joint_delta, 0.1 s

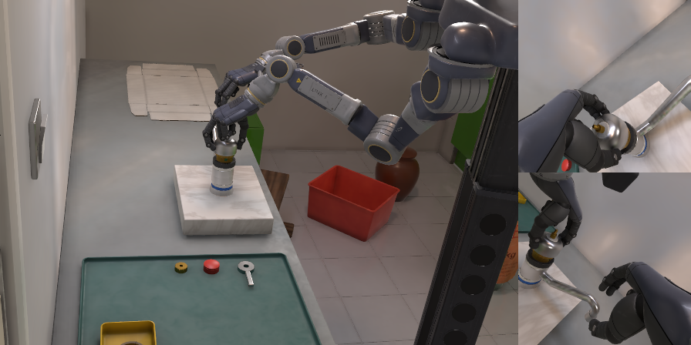R joints 69 74 -103 95 92 -23 -22, 548 -210 208, 27 21 -94, 74 58 34, 46, tips 15 16 124, 24 77 126, 6 78 126, -10 40 67, -22 40 59. L joints -67 47 49 78 -55 -77 32, 535 -36 183, 0 0 -100, -96 -30 0, 50, tips 16 -14 124, 24 -80 125, 6 -79 125, -11 -43 56, -22 -42 51. Torso joints 694. Base. Camera 375 1434 884, 4 -89 -46, -99 -11 11

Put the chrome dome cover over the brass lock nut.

R500500500500500500500501t500500500i500500500m500500500r500501500l500500500 L499496501500502502502485t502479497i499511499m500510498r500500500l501501500 B500500500
